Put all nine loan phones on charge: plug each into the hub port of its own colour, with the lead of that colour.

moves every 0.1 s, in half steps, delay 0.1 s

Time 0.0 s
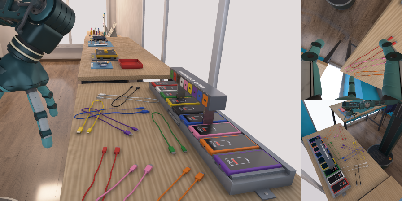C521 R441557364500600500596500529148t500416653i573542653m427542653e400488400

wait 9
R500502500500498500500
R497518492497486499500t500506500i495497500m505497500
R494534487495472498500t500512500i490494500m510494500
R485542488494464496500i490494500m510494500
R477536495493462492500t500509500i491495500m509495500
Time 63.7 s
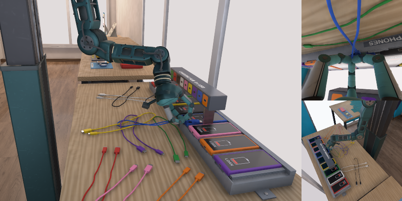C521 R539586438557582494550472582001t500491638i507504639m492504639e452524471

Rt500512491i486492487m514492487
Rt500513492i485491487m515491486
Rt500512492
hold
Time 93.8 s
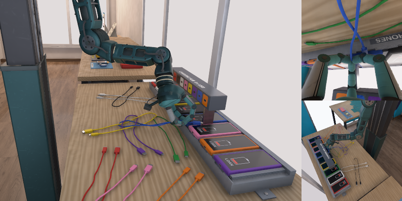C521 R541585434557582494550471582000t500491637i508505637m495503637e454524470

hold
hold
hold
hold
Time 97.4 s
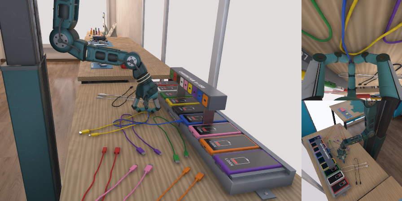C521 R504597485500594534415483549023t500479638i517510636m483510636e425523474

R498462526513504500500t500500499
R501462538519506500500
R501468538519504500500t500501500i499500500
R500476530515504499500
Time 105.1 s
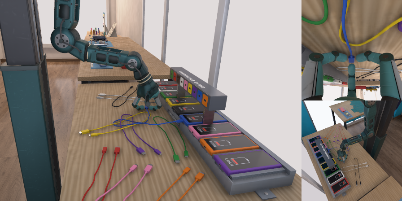C521 R505597491499590544412478542023t500479637i518510636m485509635e426523474

R500500500
hold
Rt500504500i498499500m502499500
R499504498498498501500t500506500i496498500m504498500
R501506496497498499500
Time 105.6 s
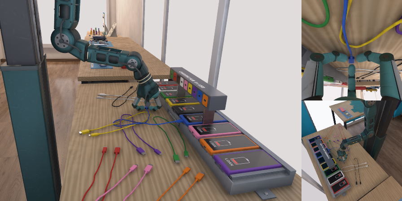C521 R504597491498590544412478542022t500481637i517510636m484509636e426523474

R502504495497498499500t500505500i496498500m504498500
R501502497t500504500i496498500m504498500
Rt500504500i496498500m504498500
Rt500504500i496498500m504498500
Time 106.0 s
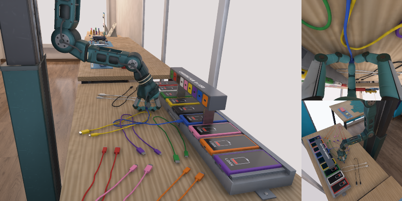C521 R505598490498591542411479541011t500487637i513507636m488507636e427523474

Rt500500499i496497500m504498500
Rt500499499i499500500m504498500
Rm504498500
Rm504498500
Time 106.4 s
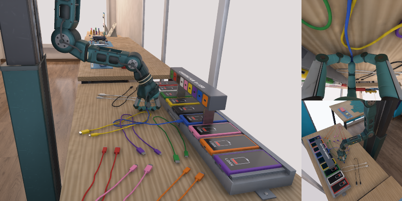C521 R505598490498591542411479541006t500488636i511506637m492505636e427523474

R501504502498500501500i500500499m504498500
R500506500494500500500t500504498i494496496m504497497
R500506500491500499500t500508495i488493491m509495492
R500506500489500500500t500512492i483490486m513493488
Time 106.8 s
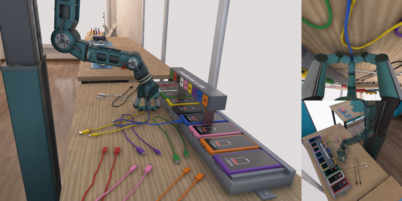C521 R505598490499592539411481542002t500489636i510506636m495503634e426523474

R501504502492500501500t500509494i487492490m509495493
R501504502492500501500t500510493i486492489m510494492
Ri485491488
Rt500511492m511494491
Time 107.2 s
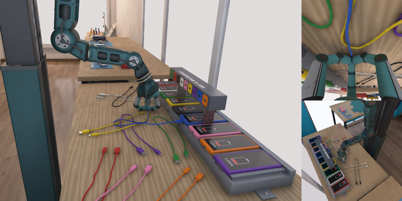C521 R505598490499594534411483543001t500489636i510506636m496502634e427523473

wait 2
R500500500t500514490i481489484m514492488
R498494501t500514489i481489483m514492487
R500486500t500514490i482489484m513492488
R500478500t500511493i485491488m510494491
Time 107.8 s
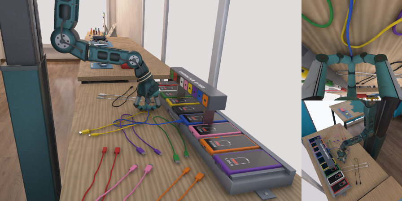C521 R505597490498594534411483543001t500489636i510506636m497502634e426523473

R500472500t500511492m510494490
R498472501
R500480500m511494490
R500488500
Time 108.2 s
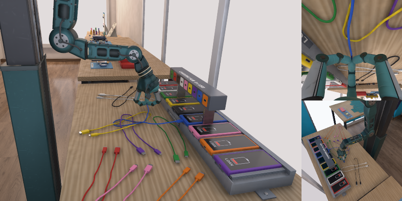C521 R504591490498594534411483543001t500489636i510506636m497502635e425523473

R502494499
hold
hold
R500498500t500516488i479488481m516491484
R500496500t500517486i478487479m517490481
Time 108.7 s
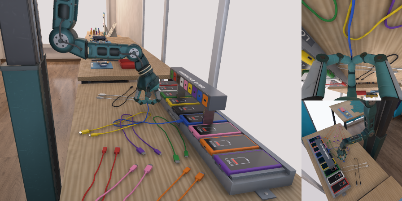C521 R505591490498594534411483543000t500489636i510506636m497502635e425523473

R500494500i477487478
R500494500t500518486m518490481
hold
R500496500
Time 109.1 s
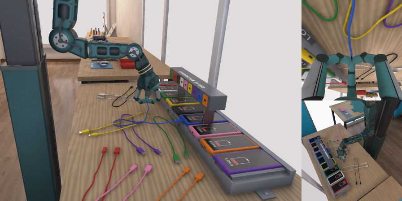C521 R505590490498594534411483543000t500489636i510506637m497502635e425523473

R500494500t500518485m518490480
hold
R500498500
hold
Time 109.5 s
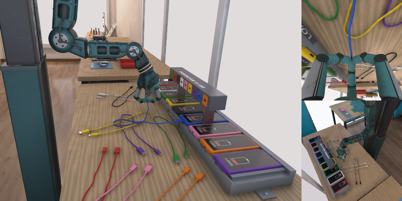C521 R505589490498594534411483543000t500489637i510506637m497502635e425523473

hold
R506490481502512499500
R511476460506526498500
R519464438509540497500
R524456424511550496500t500519484i476486476m519489478
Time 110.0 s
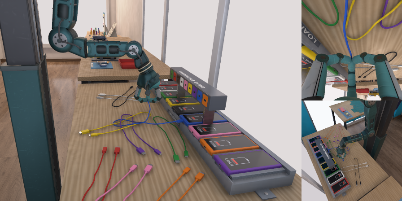C521 R506585485504593537417482553000t500489637i510506637m497502635e424523475

R525450415511558496500
R527448412511560494500t500521481i473485472m521488474
R529450412510560492500t500523479i472484468m523487470
R529450412509558490500t500524478i471483467m524486469
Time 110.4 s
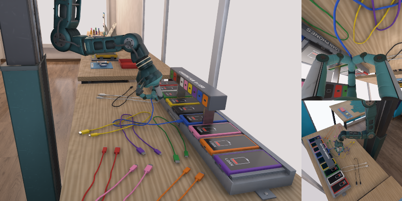C521 R512575467523589539444479580000t500489637i510506637m497502635e427523479

R527450412507558489500
R527448412507558489500t500521481m525486468
R529448412504560488500i472484468
R524458428503548490500
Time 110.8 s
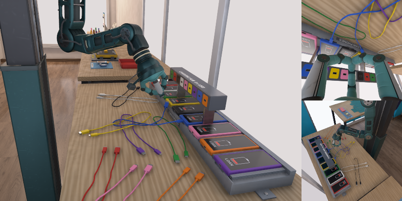C521 R519564449545584530481476595000t500492635i508505636m497502636e433524479

R513480464501524496500
Rt500522480
R499500503500500500500
R499500503500500500500t500519482i474485471m523487471
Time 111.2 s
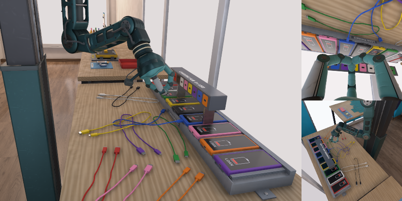C521 R521560441552582523496476597000t500492636i508504636m497502636e435524478

Rt500516486i477487477m519489477
Rt500512489i481489482m515491482
Rt500515500i497498504m512493494
R500500500t500507510i505503508m515492483
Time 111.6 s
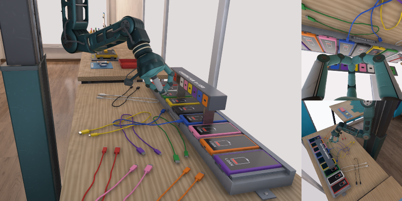C521 R521560441553582523496476597000t500492637i508504637m497502637e435524478

Rt500485510
Rt500481506i508504507m516491483
Ri507504507
Rt500493501i506503506m512493480
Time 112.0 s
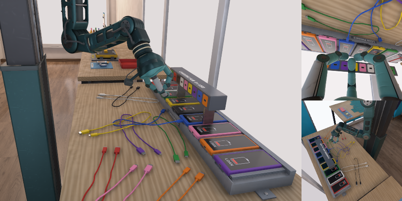C521 R521560441552582523496476597018t500477647i515509647m509495624e435524478

Ri505503506m510494481
Ri503502503m508495482
Rm503498486
hold
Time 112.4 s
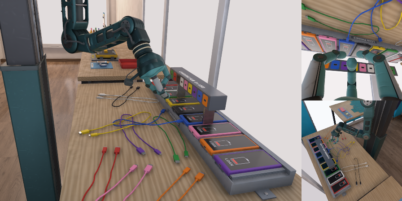C521 R521560441552582523496476597030t500475647i520512652m519489604e435524478

hold
hold
R502510518497508503500
R506524540494514506500
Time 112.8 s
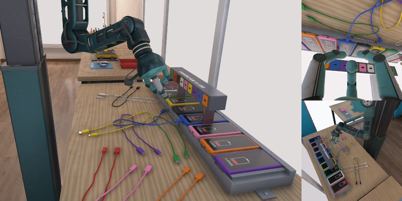C521 R521561442552583521498477597030t500475648i520512652m519489599e434524478

R508538565489522512500
R511544581488528515500
R514548588487532517500
R516550588487532517500
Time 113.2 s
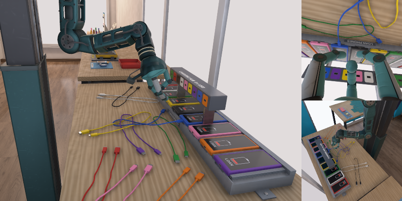C521 R523570458546589504518486597030t500475648i520512652m519489599e434524474

R516552583489530517500
R516556577493528515500
R517560555498518511500
R516560533500508506500
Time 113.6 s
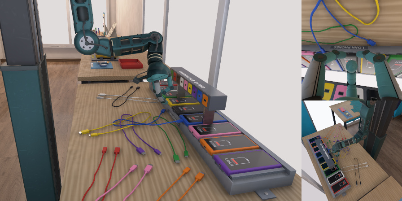C521 R526582472536593490537495593030t500475647i520512652m519489599e448524476

R511554513
R506544506
R503534503
R501526502
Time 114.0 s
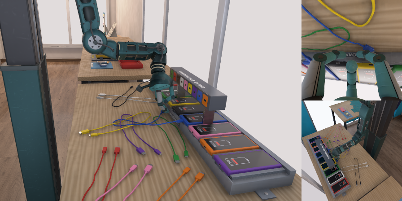C521 R528591474535593490538495592030t500475647i520512652m519489599e452524477

R500514500
Ri501501501
Ri504502502
Ri507504503
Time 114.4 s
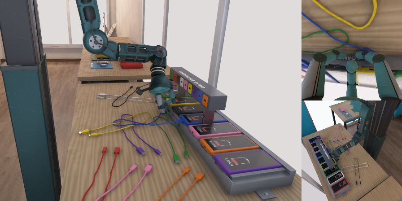C521 R528593474535593491538495592028t500475647i518510651m519489599e453524477

Ri509505504
Ri509505504
Ri507504503
Ri506503502
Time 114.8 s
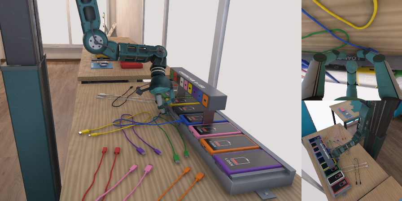C521 R528593474535593491538495592031t500475647i522513654m519489599e453524477

R491504499i504502501
R484504497i503502500
R474504498498498501500i502501499
R471504502i501501498
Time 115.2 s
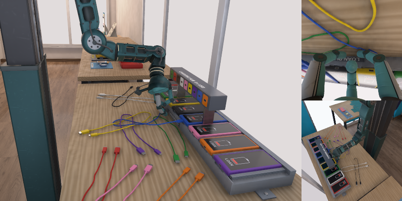C521 R525593474535593491538495592031t500475647i521512653m519489599e450524477

R470502504i500500499
R470500504
R472500505i499500501
R476498504
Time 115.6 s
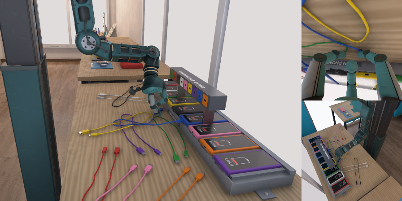C521 R519593475535593490537496593031t500475647i521512651m519489599e445525475

R488480502502498499500
R499466503503490501500
R503470509511468507500
R498486518517446511500
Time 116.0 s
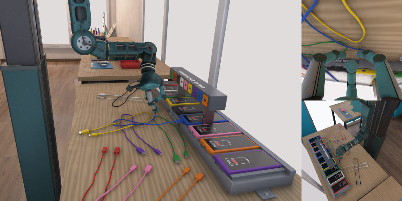C521 R518589476534594497528493596030t500475647i521512652m519489599e441525474

R493496523518434515500
R494496525517430517500
R494496525515430520500
R496496525512434521500
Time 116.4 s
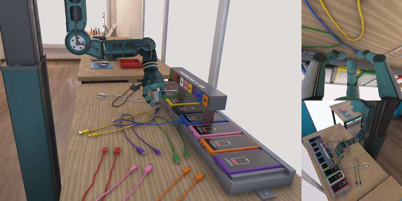C521 R516588482517596522482481597030t500475647i521512652m519489599e438525473

R496498520508448516500
R498500513504464511500
R498500507502482506500
R499498503501494504500
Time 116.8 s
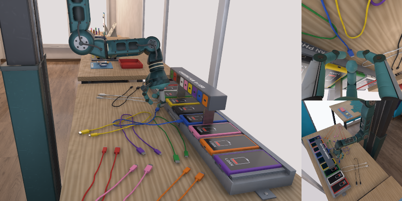C521 R515587485501596528458475587030t500475647i521512652m519489599e442525474

hold
R499500498500500500500
hold
hold
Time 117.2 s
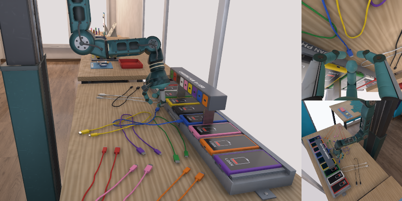C521 R515587485501596529458474587030t500475647i521512652m519489599e442525474

hold
R501504504498494501500t500501499
R503506508499484503500
R506510511497476503500
R508512512497470503500t500501498
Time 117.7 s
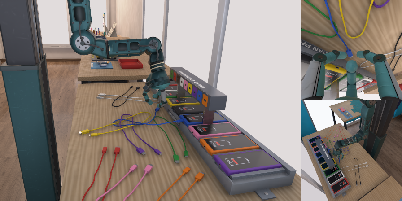C521 R516589486496596527450475583030t500476647i521512652m519489599e444525474

R509514514495466504500t500502498
R507516514495466504500
R506518511495472504500
R503518508497480503500
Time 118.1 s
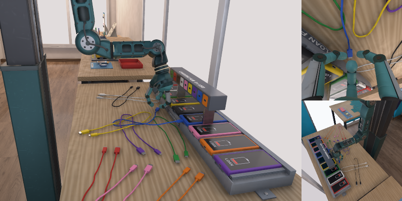C521 R517592489488597522433476570028t500478645i521512652m519489599e448524475

R501520504
R503520503t500501499
R505516502t500499499
Rt500497499
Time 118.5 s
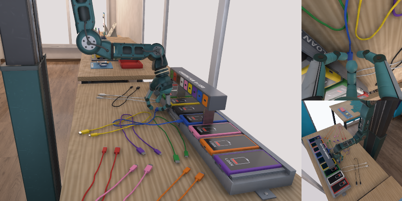C521 R516595489487597520430477568027t500480643i521512652m519489599e448524476

Rt500495500
Rt500495500
Rt500495500
R503502503503496503500
